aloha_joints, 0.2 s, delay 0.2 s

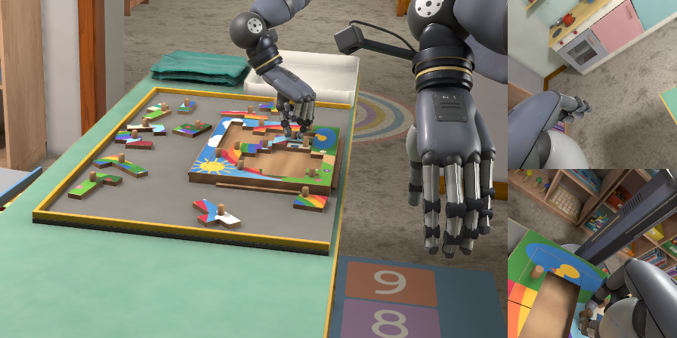R joints 52 75 -85 102 105 -82 -130, 301 -371 51, 1 2 -100, -87 49 0, 1, tips 15 36 125, 16 60 125, 6 44 71, -10 41 63, -21 39 56. L joints 82 86 -90 135 55 -109 127, 359 430 231, 0 0 -100, -17 -99 0, 96, tips 15 12 123, 21 -106 124, 4 -106 125, -13 -107 122, -28 -104 102. Torso joints 721. Base. Camera 707 1185 595, -19 -91 -37, -98 19 5
[1.435, 1.499, -1.570, 2.364, 0.964, -1.894, 2.210, 1.00, 0.015, 0.012, 0.123, 0.021, -0.106, 0.124, 0.004, -0.106, 0.125, -0.013, -0.107, 0.122, -0.028, -0.104, 0.102, 0.909, 1.302, -1.477, 1.780, 1.835, -1.438, -2.274, 0.01, 0.015, 0.036, 0.125, 0.016, 0.060, 0.125, 0.006, 0.044, 0.071, -0.010, 0.041, 0.063, -0.021, 0.039, 0.056, 0.721, 0.000, 0.000, 0.000]

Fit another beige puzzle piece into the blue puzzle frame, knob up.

[1.435, 1.499, -1.570, 2.364, 0.964, -1.894, 2.210, 1.00, 0.015, 0.012, 0.123, 0.021, -0.106, 0.124, 0.004, -0.106, 0.125, -0.013, -0.107, 0.122, -0.028, -0.104, 0.102, 0.905, 1.291, -1.478, 1.773, 1.831, -1.432, -2.271, 0.00, 0.015, 0.041, 0.123, 0.016, 0.056, 0.124, 0.006, 0.044, 0.071, -0.010, 0.041, 0.063, -0.021, 0.039, 0.057, 0.721, 0.000, 0.000, 0.000]
